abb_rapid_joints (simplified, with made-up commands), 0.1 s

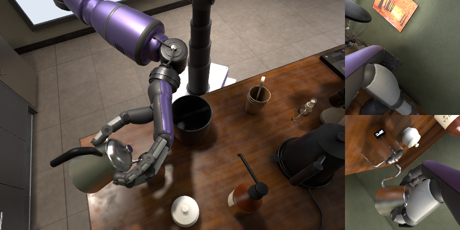R joints 95 -1 -103 81 14 -76 -10, 971 87 236, 86 -52 1, 48 78 -39, 89, tips 27 28 218, 37 144 219, 8 143 220, -22 137 213, -48 151 191. L joints 10 96 29 144 55 -99 160, 612 605 516, 92 -10 -37, -5 -99 13, 168, tips 26 19 216, 37 -182 218, 7 -183 219, -22 -184 213, -49 -181 180. Torso joints 473. Camera 1045 343 721, -45 -28 -85, -41 91 -8
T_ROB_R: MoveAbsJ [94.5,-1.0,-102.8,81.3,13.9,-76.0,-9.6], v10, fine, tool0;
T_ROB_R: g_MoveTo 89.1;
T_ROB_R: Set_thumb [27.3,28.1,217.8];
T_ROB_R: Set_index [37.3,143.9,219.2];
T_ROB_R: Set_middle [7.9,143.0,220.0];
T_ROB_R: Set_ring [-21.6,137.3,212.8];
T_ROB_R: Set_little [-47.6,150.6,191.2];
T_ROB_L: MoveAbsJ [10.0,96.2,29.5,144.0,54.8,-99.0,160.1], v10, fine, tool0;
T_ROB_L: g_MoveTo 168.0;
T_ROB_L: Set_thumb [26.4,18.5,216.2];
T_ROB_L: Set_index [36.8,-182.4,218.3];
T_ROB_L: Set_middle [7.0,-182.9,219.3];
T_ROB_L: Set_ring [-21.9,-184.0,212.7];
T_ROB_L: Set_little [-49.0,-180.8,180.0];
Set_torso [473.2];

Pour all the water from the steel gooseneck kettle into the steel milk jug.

T_ROB_R: MoveAbsJ [94.5,-1.1,-103.0,81.3,13.3,-76.2,-9.3], v30, fine, tool0;
T_ROB_R: g_MoveTo 74.7;
T_ROB_R: Set_thumb [26.4,55.1,213.7];
T_ROB_R: Set_index [35.9,126.7,217.7];
T_ROB_R: Set_middle [7.8,131.6,218.3];
T_ROB_R: Set_ring [-21.7,137.4,212.8];
T_ROB_L: MoveAbsJ [10.0,96.1,29.5,144.1,54.8,-99.0,160.0], v10, fine, tool0;
T_ROB_L: Set_thumb [26.3,18.5,216.2];
T_ROB_L: Set_little [-49.1,-180.7,180.0];
